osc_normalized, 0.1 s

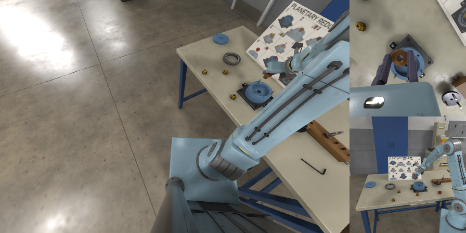R 484 -282 995, 51 -1 -86, -3 -100 0, 35. Camera 1 188 1428, 43 3 -90, 6 -100 0

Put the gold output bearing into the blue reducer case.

[-0.085, 0.008, -0.067, 0.000, 0.000, 0.000, 1.00]
